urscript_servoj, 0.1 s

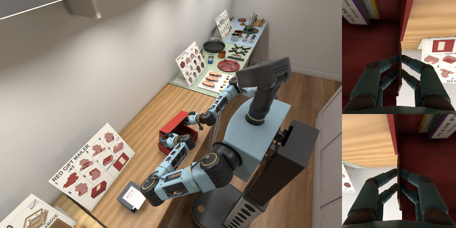R joints 65 41 -105 125 0 -84 13, 475 -109 166, 82 -2 -57, 3 100 1, 0, tips 19 -7 130, 19 6 130, -19 7 130, -19 -6 130. L joints 50 43 -90 125 -5 -84 3, 474 114 165, 82 3 -57, -5 100 -1, 0, tips 18 8 129, 19 -5 130, -19 -6 130, -19 6 131. Torso joints 769. Base. Camera -12 517 1059, 48 -49 -73, -76 -65 -7
servoj([1.1368, 0.7238, -1.8305, 2.1849, -0.0003, -1.4651, 0.2208]) # right
rq_move(255) # right
set_thumb([0.019, -0.007, 0.130]) # right
set_index([0.019, 0.006, 0.130]) # right
set_middle([-0.019, 0.007, 0.130]) # right
set_ring([-0.019, -0.006, 0.130]) # right
servoj([0.8777, 0.7572, -1.5774, 2.1894, -0.0938, -1.4676, 0.0512]) # left
rq_move(255) # left
set_thumb([0.018, 0.008, 0.129]) # left
set_index([0.019, -0.005, 0.130]) # left
set_middle([-0.019, -0.006, 0.130]) # left
set_ring([-0.019, 0.006, 0.131]) # left
set_torso([0.769])
set_base([0.000, 0.000, 0.0000])

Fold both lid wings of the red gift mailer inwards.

servoj([1.0515, 0.6704, -1.9637, 2.1329, -0.3401, -1.5597, 0.3590]) # right
set_thumb([0.019, 0.013, 0.119]) # right
set_index([0.019, -0.024, 0.109]) # right
set_middle([-0.019, -0.023, 0.109]) # right
set_ring([-0.019, 0.025, 0.108]) # right
servoj([0.7844, 0.7321, -1.7018, 2.1363, -0.4682, -1.4976, 0.1960]) # left
set_thumb([0.018, -0.011, 0.119]) # left
set_index([0.019, 0.024, 0.110]) # left
set_middle([-0.019, 0.024, 0.108]) # left
set_ring([-0.019, -0.026, 0.107]) # left
set_base([0.000, 0.000, 0.0001])
